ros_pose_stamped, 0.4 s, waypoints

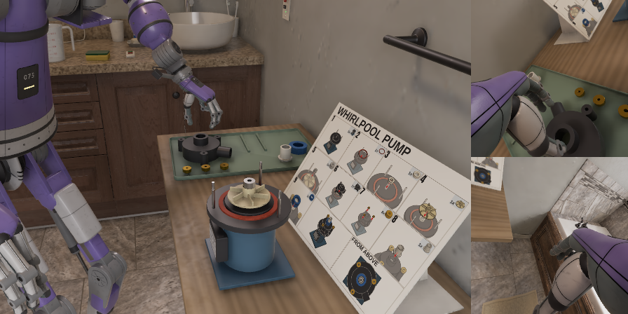R 391 -344 222, 0 0 -100, 100 0 0, 96, tips 15 -12 123, 21 106 124, 4 106 125, -13 107 122. L 207 430 117, 0 0 -100, -98 -18 0, 57, tips 15 -11 124, 24 -83 125, 6 -83 125, -10 -40 66. Base. Camera 828 -572 596, -40 80 -45, 89 45 1
right_pose: {position: {x: 0.3914, y: -0.3443, z: 0.2217}, orientation: {x: -0.707, y: -0.707, z: 0.000, w: 0.000}}
right_gripper: {position: 0.0960}
right_thumb: {thumb_x: 0.0150, thumb_y: -0.0120, thumb_z: 0.1231}
right_index: {index_x: 0.0211, index_y: 0.1056, index_z: 0.1242}
right_middle: {middle_x: 0.0040, middle_y: 0.1063, middle_z: 0.1253}
right_ring: {ring_x: -0.0125, ring_y: 0.1067, ring_z: 0.1216}
left_pose: {position: {x: 0.2073, y: 0.4295, z: 0.1173}, orientation: {x: -0.769, y: 0.639, z: -0.002, w: 0.001}}
left_gripper: {position: 0.0573}
left_thumb: {thumb_x: 0.0149, thumb_y: -0.0107, thumb_z: 0.1245}
left_index: {index_x: 0.0237, index_y: -0.0829, index_z: 0.1250}
left_middle: {middle_x: 0.0060, middle_y: -0.0832, middle_z: 0.1254}
left_ring: {ring_x: -0.0102, ring_y: -0.0403, ring_z: 0.0659}
base: {forward: 0.0000, left: 0.0000, turn_left: 0.000}

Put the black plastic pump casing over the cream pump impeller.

right_pose: {position: {x: 0.3919, y: -0.3439, z: 0.2220}, orientation: {x: -0.707, y: -0.707, z: 0.000, w: 0.000}}
left_pose: {position: {x: 0.1982, y: 0.4407, z: 0.0985}, orientation: {x: -0.792, y: 0.610, z: 0.001, w: 0.001}}
left_gripper: {position: 0.0576}
left_thumb: {thumb_x: 0.0152, thumb_y: -0.0106, thumb_z: 0.1244}
left_index: {index_x: 0.0236, index_y: -0.0831, index_z: 0.1250}
left_middle: {middle_x: 0.0060, middle_y: -0.0833, middle_z: 0.1253}
left_ring: {ring_x: -0.0103, ring_y: -0.0408, ring_z: 0.0655}
base: {forward: -0.0001, left: 0.0004, turn_left: 0.000}
